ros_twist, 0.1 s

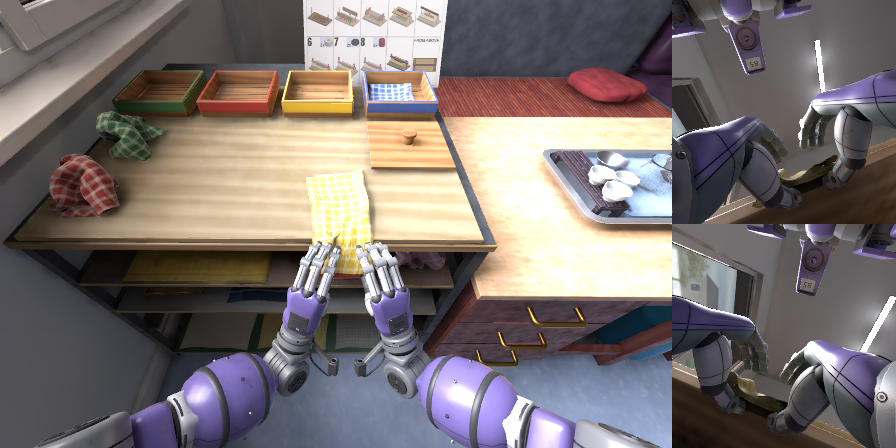R 481 -46 0, 91 37 22, -23 0 97, 51, tips 15 14 125, 21 80 126, 4 80 125, -12 79 122. L 481 6 -1, 90 -38 22, 24 -1 -97, 50, tips 15 -14 125, 21 -79 125, 4 -79 125, -12 -80 121. Base. Head 0 50. Camera 197 0 435, 64 0 -77, 0 -100 0

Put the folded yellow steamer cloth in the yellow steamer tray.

right_twist: {linear: {x: -0.022, y: -0.003, z: 0.013}, angular: {x: -0.01, y: 0.21, z: 0.00}}
right_gripper: {position: 0.044}
right_thumb: {thumb_x: 0.000, thumb_y: 0.000, thumb_z: 0.000}
right_index: {index_x: 0.000, index_y: 0.000, index_z: 0.000}
right_middle: {middle_x: 0.000, middle_y: -0.014, middle_z: 0.000}
right_ring: {ring_x: 0.000, ring_y: 0.000, ring_z: 0.000}
left_twist: {linear: {x: -0.017, y: -0.003, z: 0.008}, angular: {x: 0.00, y: 0.22, z: 0.00}}
left_gripper: {position: 0.043}
left_thumb: {thumb_x: 0.000, thumb_y: -0.018, thumb_z: 0.000}
left_index: {index_x: 0.000, index_y: 0.000, index_z: 0.000}
left_middle: {middle_x: 0.000, middle_y: 0.000, middle_z: 0.000}
left_ring: {ring_x: 0.000, ring_y: 0.000, ring_z: 0.000}
cmd_vel: {linear: {x: 0.000, y: 0.000}, angular: {z: 0.00}}
head: {pan: 0.00, tilt: 0.00}
